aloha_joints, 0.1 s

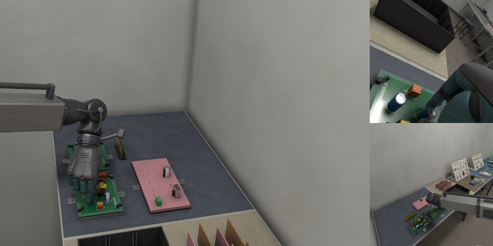R joints -23 77 204 -30 -102 131, 644 140 37, 0 -3 -100, -30 -95 3, 0, tips 15 35 122, 16 64 123, 7 32 71, -7 28 65, -17 31 57. Torso joints 693. Base. Camera 565 -830 758, 29 84 -45, 95 -29 8
[-0.395, 1.335, 0.204, -0.516, -1.779, 2.286, 0.00, 0.015, 0.035, 0.122, 0.016, 0.064, 0.123, 0.007, 0.032, 0.071, -0.007, 0.028, 0.065, -0.017, 0.031, 0.057, 0.693, 0.000, 0.000, 0.000]

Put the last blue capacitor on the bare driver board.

[-0.395, 1.335, 0.204, -0.516, -1.779, 2.286, 0.07, 0.015, 0.028, 0.122, 0.016, 0.071, 0.123, 0.007, 0.032, 0.074, -0.008, 0.028, 0.067, -0.017, 0.032, 0.059, 0.693, 0.000, 0.000, 0.000]
